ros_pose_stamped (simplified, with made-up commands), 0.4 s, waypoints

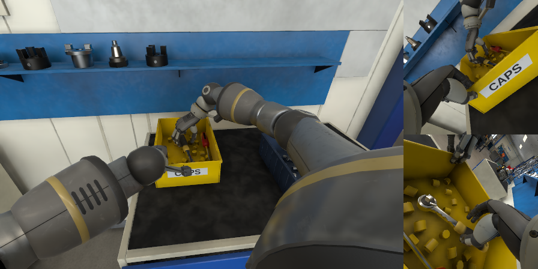R 685 -503 860, 11 -7 -99, 53 85 0, 36, tips 13 15 104, 20 63 105, 5 64 105, -8 34 56, -18 33 50. L 622 -340 881, 22 -22 -95, -67 67 -31, 0, tips 12 -34 104, 19 -45 106, 5 -45 105, -8 -34 52, -18 -33 47. Camera 268 -70 1263, 53 -67 -53, -78 -62 0
right_pose: {position: {x: 0.6851, y: -0.5035, z: 0.8600}, orientation: {x: 0.277, y: 0.959, z: -0.017, w: 0.061}}
right_gripper: {position: 0.0358}
right_thumb: {thumb_x: 0.0127, thumb_y: 0.0151, thumb_z: 0.1044}
right_index: {index_x: 0.0197, index_y: 0.0634, index_z: 0.1053}
right_middle: {middle_x: 0.0051, middle_y: 0.0636, middle_z: 0.1051}
right_ring: {ring_x: -0.0083, ring_y: 0.0336, ring_z: 0.0556}
right_little: {little_x: -0.0181, little_y: 0.0325, little_z: 0.0502}
left_pose: {position: {x: 0.6222, y: -0.3400, z: 0.8807}, orientation: {x: -0.377, y: 0.913, z: -0.144, w: 0.061}}
left_gripper: {position: 0.0000}
left_thumb: {thumb_x: 0.0124, thumb_y: -0.0340, thumb_z: 0.1041}
left_index: {index_x: 0.0194, index_y: -0.0446, index_z: 0.1061}
left_middle: {middle_x: 0.0046, middle_y: -0.0449, middle_z: 0.1053}
left_ring: {ring_x: -0.0082, ring_y: -0.0336, ring_z: 0.0523}
left_little: {little_x: -0.0177, little_y: -0.0334, little_z: 0.0474}

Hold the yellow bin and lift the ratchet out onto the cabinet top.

right_pose: {position: {x: 0.6856, y: -0.5032, z: 0.8335}, orientation: {x: 0.281, y: 0.958, z: -0.017, w: 0.061}}
right_gripper: {position: 0.0360}
right_thumb: {thumb_x: 0.0120, thumb_y: 0.0151, thumb_z: 0.1043}
right_index: {index_x: 0.0197, index_y: 0.0636, index_z: 0.1053}
right_middle: {middle_x: 0.0051, middle_y: 0.0637, middle_z: 0.1051}
right_ring: {ring_x: -0.0084, ring_y: 0.0336, ring_z: 0.0556}
right_little: {little_x: -0.0179, little_y: 0.0325, little_z: 0.0503}
left_pose: {position: {x: 0.6222, y: -0.3397, z: 0.8809}, orientation: {x: -0.377, y: 0.913, z: -0.145, w: 0.061}}
left_thumb: {thumb_x: 0.0168, thumb_y: -0.0629, thumb_z: 0.0877}
left_index: {index_x: 0.0152, index_y: -0.0262, index_z: 0.0971}
left_middle: {middle_x: 0.0041, middle_y: -0.0297, middle_z: 0.0963}
left_ring: {ring_x: -0.0081, ring_y: -0.0335, ring_z: 0.0490}
left_little: {little_x: -0.0179, little_y: -0.0344, little_z: 0.0440}
